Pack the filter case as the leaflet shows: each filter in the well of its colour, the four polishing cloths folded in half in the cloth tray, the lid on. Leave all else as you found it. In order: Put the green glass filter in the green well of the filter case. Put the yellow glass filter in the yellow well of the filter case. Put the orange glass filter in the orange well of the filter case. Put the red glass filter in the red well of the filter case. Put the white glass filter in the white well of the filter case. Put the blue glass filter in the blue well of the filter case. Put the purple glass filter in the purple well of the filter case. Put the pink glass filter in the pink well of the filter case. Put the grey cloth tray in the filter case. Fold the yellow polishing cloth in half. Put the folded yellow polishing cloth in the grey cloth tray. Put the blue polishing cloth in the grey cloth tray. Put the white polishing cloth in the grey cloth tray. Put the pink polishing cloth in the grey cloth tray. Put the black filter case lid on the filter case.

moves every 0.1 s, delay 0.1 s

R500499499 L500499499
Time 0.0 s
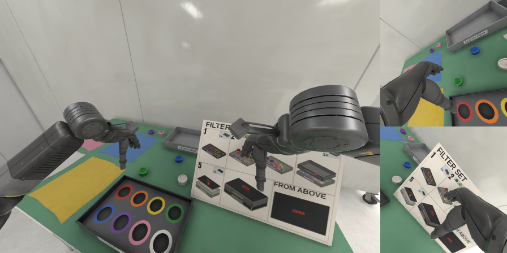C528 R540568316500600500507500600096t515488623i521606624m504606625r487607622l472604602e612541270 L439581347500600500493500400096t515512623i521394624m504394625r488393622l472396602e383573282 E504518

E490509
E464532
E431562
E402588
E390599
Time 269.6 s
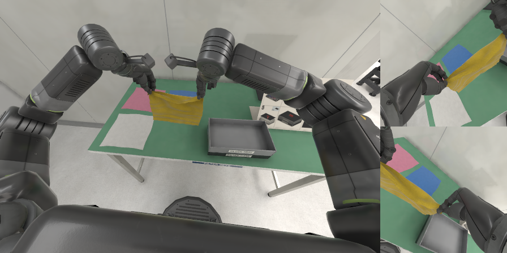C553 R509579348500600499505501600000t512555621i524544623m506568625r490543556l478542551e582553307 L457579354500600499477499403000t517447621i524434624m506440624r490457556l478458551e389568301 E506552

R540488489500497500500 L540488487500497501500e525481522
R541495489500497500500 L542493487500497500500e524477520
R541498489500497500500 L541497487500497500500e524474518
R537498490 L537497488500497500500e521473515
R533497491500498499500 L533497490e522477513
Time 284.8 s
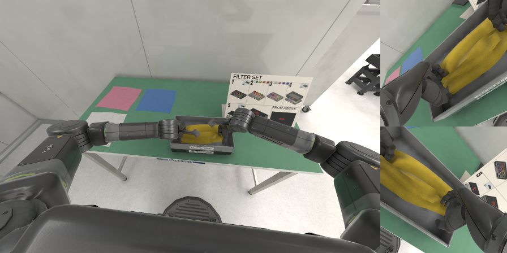C553 R539640340500598480498520598045t515517624i524577625m507577625r490540566l478539560e606584283 L484644344499600499484498401045t515483624i524424625m506423625r490460566l478460559e403586305 E506552

R500493499 L500491500
R500490500e501493503 L500488500
R500486501 L500484500
R500483501 L500480501
R500482501 L500478501e499488505
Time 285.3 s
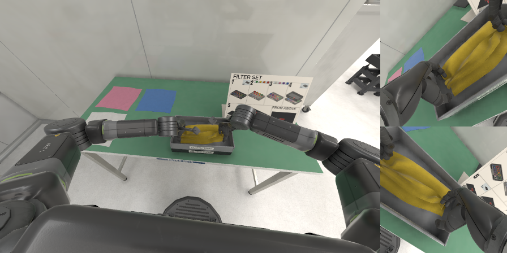C553 R539637341500598480498520598045t515517624i524577625m507577625r490540566l478539560e607582284 L484640344499600499484499401045t515483624i524424625m506423625r490460566l478460559e402584306 E506552

R500483501 L500477501e499488505
R500483501 L500478501e499488505
R500486501 L500483501
R500491500 L500490500
hold
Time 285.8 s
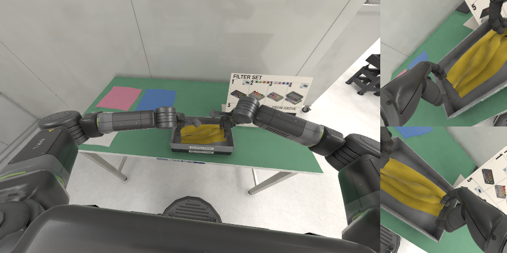C553 R539629342500598480498520598045t515517624i524577625m507577625r490540566l478539560e607579285 L484629345499600499484499401045t515483624i523424625m506423625r490460566l478460559e402579308 E506552

hold
hold
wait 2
R500500498498500500500 L501501501
R501501498496500500500 L501503503500499500500
R502502497494500500500 L502506505
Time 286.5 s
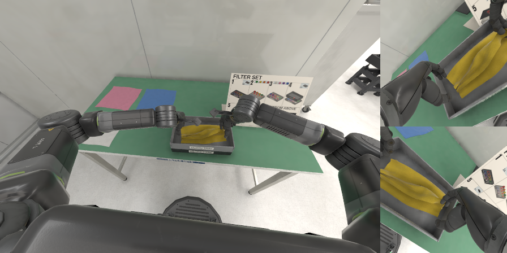C553 R539628342500598478498522598045t515517624i524577625m507577625r490540566l478539560e607578286 L485629346499600499484499401045t515483624i523424625m506423625r490460566l478460559e402579308 E506552

R503504496493501500500 L502508507499499500500
R504504495492501499500 L502509508498499500500
R504504495492501499500 L502509508498498499500
R504504495492500500500 L503509507
R503504495492500500500 L503509506499498500500
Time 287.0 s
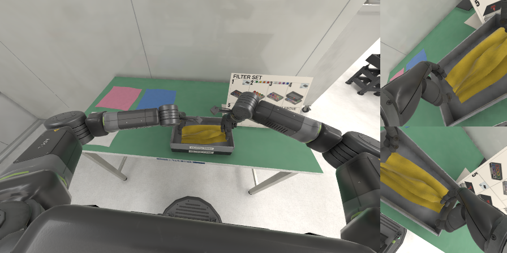C553 R541630339501594466500534594045t515517624i524577625m507577625r490540566l478539560e606578287 L486633349500600496487496401045t515483624i523424625m506423625r490460566l478460559e404580309 E506552

R503505495493500500500 L502509505
R502505496495500500500 L502509504499499500500
R502506496 L501510503
R502507496 L501510501
R502508496 L500511500
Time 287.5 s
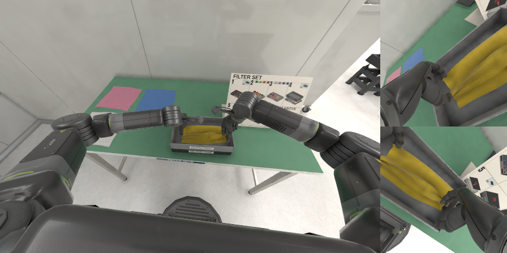C553 R542633337500591458499542591045t515517624i524577625m507577625r490540566l478539560e605579287 L487638352500600494488494401045t515483624i523424625m506423625r490460566l478460559e407583309 E506552

R501508496 L500511499
R501507497 L499510499
R501506497 L499508499
L499505499i500499501
L500502499
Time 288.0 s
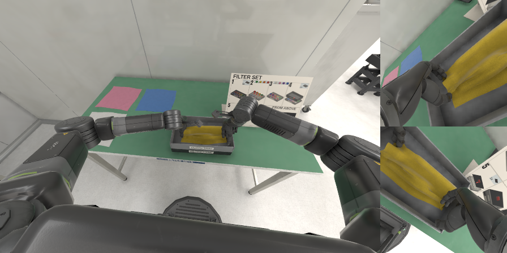C553 R543637336501591458499542591045t515517624i524577625m507577625r490540566l478539560e606581285 L487644352500600495488495401045t515483624i523424625m506423625r490460566l478460559e407585308 E506552

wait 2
Li501498500
Lt500506501i501492500m500495501
L499501497t500512500i501484499m500489500
L499501496t500512500i500480499m500488500
L499501495t500508500i500483499m500490500
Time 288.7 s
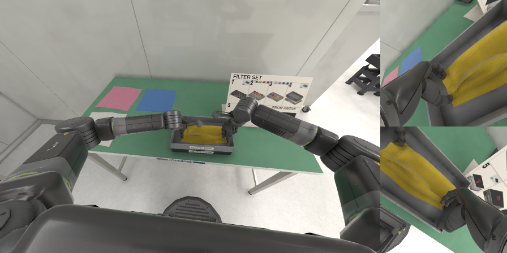C553 R543637336501591458499542591045t515517624i524577625m507577625r490540566l478539560e606581286 L487644352500600495488495401061t515491624i524415625m506415625r490460566l478460559e407586308 E506552

L499501495i500489499m500494500
L499501496e500497501
L499501496i500498500
L499501496i501500500
L499501496i500502501m500502501
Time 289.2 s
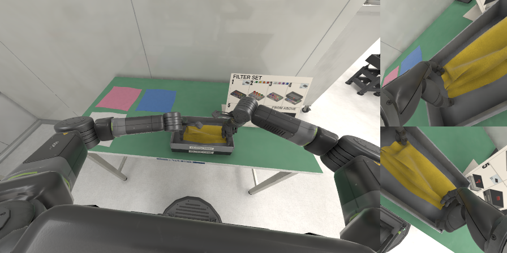C553 R543638336501591458499542591045t515517624i524577625m507577625r490540566l478539560e606581286 L487644351500600495488495401078t515497625i524402624m507406625r490460566l478460559e407585308 E506552

R500499499 L499501495i500504501
L499501495i500505501m499504501
L499502495i500505500m499504500
L499502496i500505500m499504500
Li500505500m500503500
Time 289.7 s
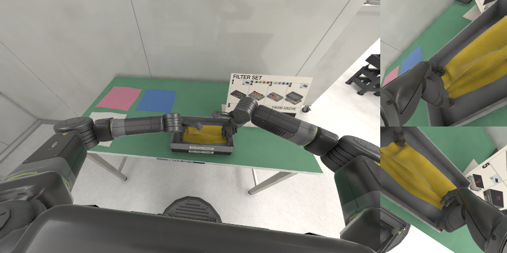C553 R543638336501591458499542591045t515517624i524577625m507577625r490540566l478539560e606581285 L487644350500600496488496401074t515497625i524407625m506409625r490460566l478460559e407586308 E506552

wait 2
Li501503501
L499499498
L499495498
L499491500i500503500
L500487504501500500500m500499500
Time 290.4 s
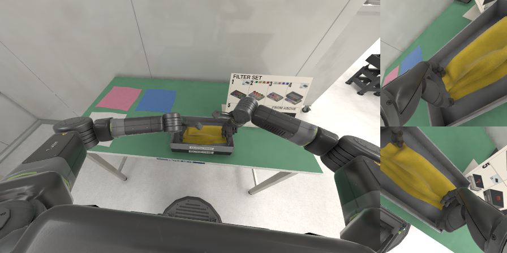C553 R543638336501591458499542591045t515517624i524577625m507577625r490540566l478539560e606581285 L487643349500600495488495401071t515497625i524411626m506411625r490460566l478460559e407585308 E506552

L501487506504500500500i499499500
L501491507507500500500i499497500
L501495506508500499500
L501497506508500499500
L501498506508500499500
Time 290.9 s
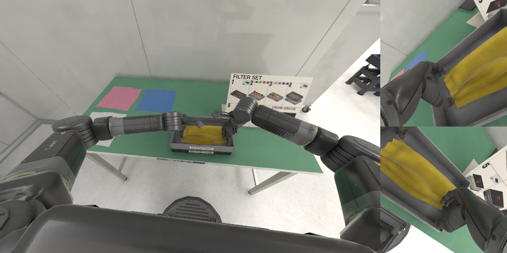C553 R543638336501591458499542591045t515517624i524577625m507577625r490540566l478539560e606581285 L487639353501600504488504401072t515497625i523410626m506410625r490460566l478460559e406584308 E506552

R500500499 L501501505507500499500
L501504504505500500500
R500501499 L500508502
R500502499 L500510500501500500500
R500502499 L499511499
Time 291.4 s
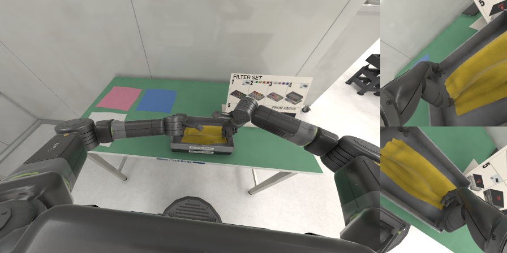C553 R543638336501591458499542591045t515517624i524577625m507577625r490540566l478539560e606581285 L487641355501599512488512401072t515497625i523410626m506410625r490460566l478460559e407587307 E506552

R500501499 L497509498
R501500500 L494505495e495499498
R503500500 L491505493
R503500500 L489505493
R503499499 L489505493
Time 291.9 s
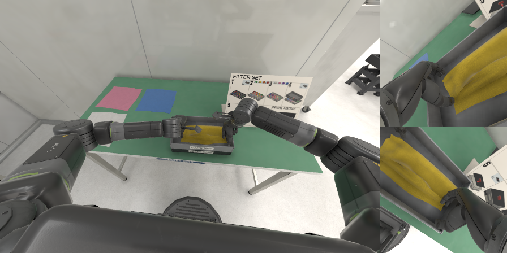C553 R544639336500591458499542591045t515517624i524577625m507577625r490540566l478539560e606582285 L486643355502599512488512401069t517494625i523410626m506410625r490460566l478460559e405587307 E506552

R502499499 L489505493t497504500
R502499499 L491505494t495505499
L495503495t495505499
L498502497
Lt496504500
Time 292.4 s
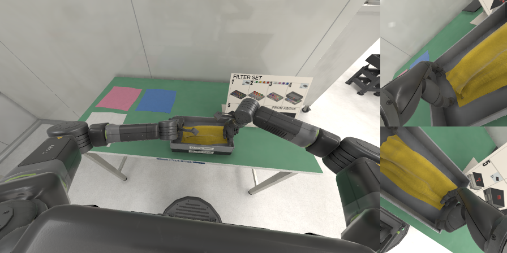C553 R545639336501591458499542591045t515517624i524577625m507577625r490540566l478539560e607582284 L483643352502599512489512401071t516496624i523410626m506410625r490460566l478460559e402587305 E506552

Lt497503500
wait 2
Lt498501500
R500498500 L498501499t498500500
R500495500 L498496499
R499492499 L498491499
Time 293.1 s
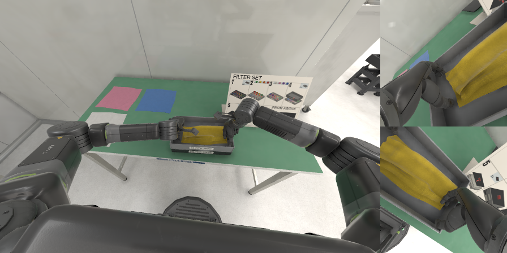C553 R545639336501591458499542591045t515517624i524577625m507577625r490540566l478539560e607582284 L483643352501599512489512401073t514498624i523410626m506410625r490460566l478460559e402587305 E506552

R499490499 L499486499t500499500
R499489499 L500484499t502499500
R499489499 L500484499
R499490499 L500485499
R499490499 L500485499
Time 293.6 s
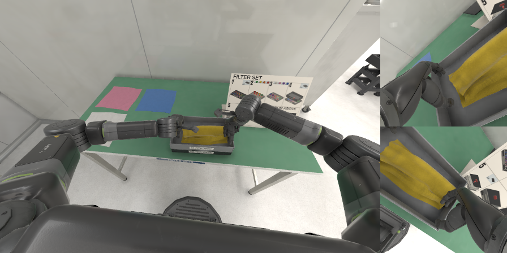C553 R545635336500591458499542591045t515517624i524577625m507577625r490540566l478539560e607580285 L483638352501599512488512401072t514497624i523410626m506410625r490460566l478460559e402585305 E506552

R499490499e501493503 L500485499e499491504
R499493499 L500490499
hold
R500499499
hold
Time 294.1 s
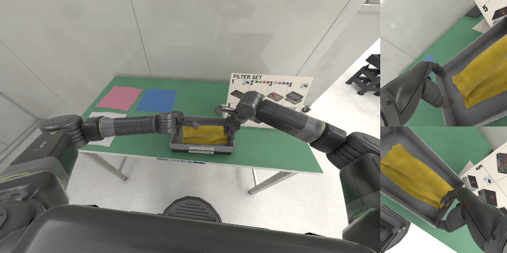C553 R544631336501591458499542591045t515517624i524577625m507577625r490540566l478539560e607578286 L483633352501599512488513401072t515497624i523410626m506410625r490460566l478460559e401582306 E506552

hold
R499503498
R498506497
R497509497
R497508498
R498509497
R498508497t500498500i500502500m500502500
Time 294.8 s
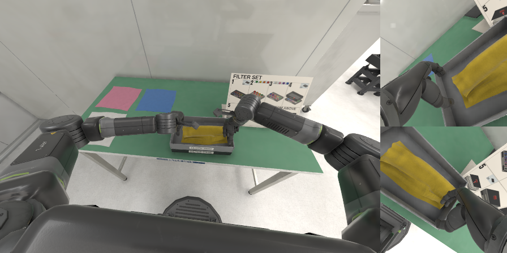C553 R544635336501591458499542591045t515517624i524577625m507577625r490540566l478539560e607579285 L483633352501599512488512401072t515497624i523410626m506410625r490460566l478460559e401582306 E506552

R499504496t500492500i500508500m500508500
R499500496t500487500i500513500m500513500
R500498496t500484500i500516500m500516500
R500498496t500483500i500516500m500516500
R500497496t500484498i500516498m500516499
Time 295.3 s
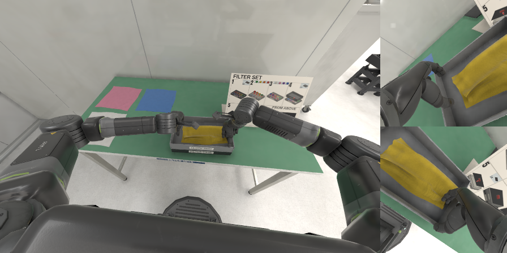C553 R543637334501591458499542591071t515504625i524590626m507590626r490540566l478539560e607580285 L483633352501599512488512401072t515497624i523410626m506410625r490460566l478460559e401582306 E506552

R500497496
R500497496m500506500
R500497496i500501500
R500497496t500499500
R500498496
